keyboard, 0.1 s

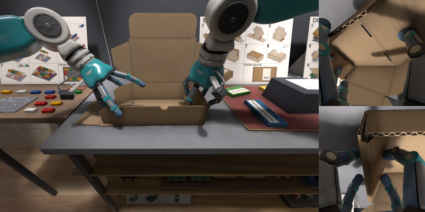R 119 194 310, 0 97 23, -70 -17 69, 50, tips 0 -33 122, 31 0 122, 0 30 122, -30 0 122. L -111 190 305, 59 81 2, -80 58 -14, 120, tips 0 59 126, 79 0 120, 0 -74 123, -75 0 122. Base. Head 0 36. Camera 240, 0 58 81, 100 0 0

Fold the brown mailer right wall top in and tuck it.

R> d2 r3 i4 z25 index 3 0 0 L> z6
